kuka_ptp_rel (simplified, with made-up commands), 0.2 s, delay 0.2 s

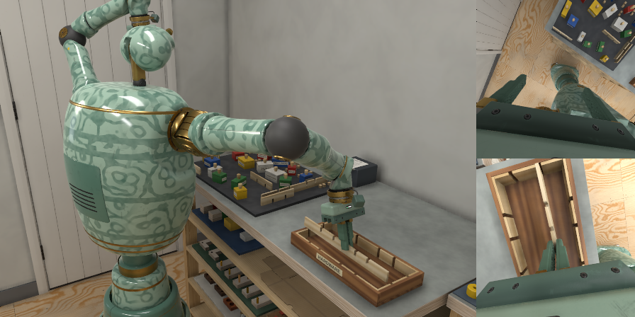R joints 52 109 -74 115 99 -82 147, 247 -595 68, -10 -26 -96, -94 33 1, 5. L joints 169 51 -106 110 -94 142 -172, 287 239 485, 10 0 -100, 0 -100 0, 110. Torso joints 334. Base. Camera -697 -1019 680, 72 61 -34, 64 -76 -1

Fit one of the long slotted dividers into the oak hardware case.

R: PTP_REL {A1 -0.31, A2 -0.49, A3 -0.46, A4 0.07, A5 -1.17, A6 0.58, A7 0.81}
R: GRIP(0.0)
